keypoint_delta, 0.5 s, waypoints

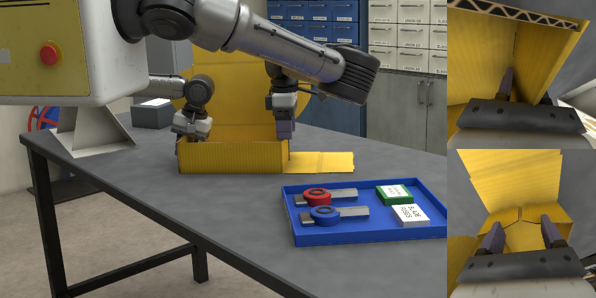R 133 395 1471, 0 100 0, -21 0 -98, 66. L -131 450 1526, -29 96 6, -94 -30 20, 30. Base. Camera 484, -2 28 96, 100 7 0

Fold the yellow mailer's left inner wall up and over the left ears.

R570490491513500446487500550 L470499506574525482562495486 B500500500
